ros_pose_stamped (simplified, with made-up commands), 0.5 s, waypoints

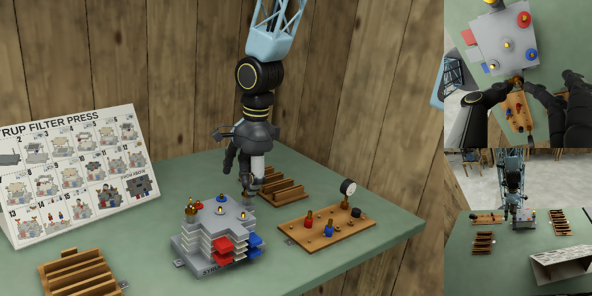R 593 320 1020, 1 0 -100, 100 8 1, 19, tips 0 -22 176, 30 95 177, 0 20 177, -30 94 176. Base. Camera -208 553 1481, 90 -18 -40, -17 -98 6
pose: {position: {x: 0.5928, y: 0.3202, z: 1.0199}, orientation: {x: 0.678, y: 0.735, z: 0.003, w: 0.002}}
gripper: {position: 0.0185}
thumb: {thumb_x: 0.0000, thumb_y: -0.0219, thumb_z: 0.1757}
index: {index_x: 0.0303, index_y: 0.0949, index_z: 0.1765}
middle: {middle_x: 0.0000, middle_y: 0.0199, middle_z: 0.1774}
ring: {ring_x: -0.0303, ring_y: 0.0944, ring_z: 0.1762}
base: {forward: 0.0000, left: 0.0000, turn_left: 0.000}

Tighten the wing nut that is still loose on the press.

pose: {position: {x: 0.5931, y: 0.3222, z: 1.0339}, orientation: {x: 0.558, y: 0.830, z: 0.000, w: 0.003}}
gripper: {position: 0.0173}
thumb: {thumb_x: 0.0000, thumb_y: -0.0227, thumb_z: 0.1760}
index: {index_x: 0.0303, index_y: 0.1183, index_z: 0.1621}
middle: {middle_x: 0.0000, middle_y: 0.0198, middle_z: 0.1779}
ring: {ring_x: -0.0303, ring_y: 0.1216, ring_z: 0.1595}
base: {forward: -0.0001, left: 0.0000, turn_left: 0.000}
